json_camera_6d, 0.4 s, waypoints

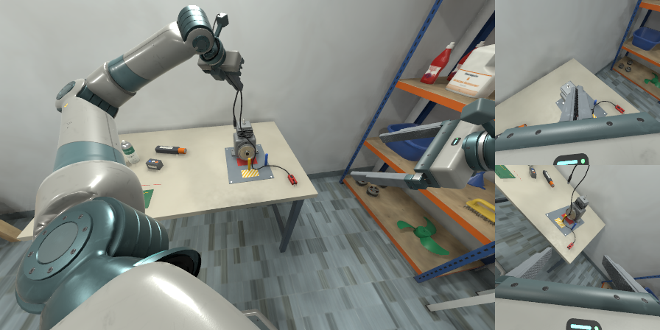R 320 -22 429, -28 0 96, 68 -71 20, 128. L -34 -298 636, 33 5 94, 91 24 -33, 5. Camera 645, 0 -74 -67
{"right": {"position": [0.320, -0.022, 0.429], "rotation": [-0.681, -0.704, -0.200, 0.676, -0.710, 0.198], "gripper": 0.128}, "left": {"position": [-0.034, -0.298, 0.636], "rotation": [0.247, -0.969, -0.032, 0.911, 0.243, -0.334], "gripper": 0.005}}

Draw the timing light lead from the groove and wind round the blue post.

{"right": {"position": [0.320, -0.022, 0.429], "rotation": [-0.681, -0.704, -0.201, 0.676, -0.710, 0.198], "gripper": 0.128}, "left": {"position": [-0.001, -0.349, 0.749], "rotation": [0.205, -0.977, -0.060, 0.932, 0.214, -0.292], "gripper": 0.000}}
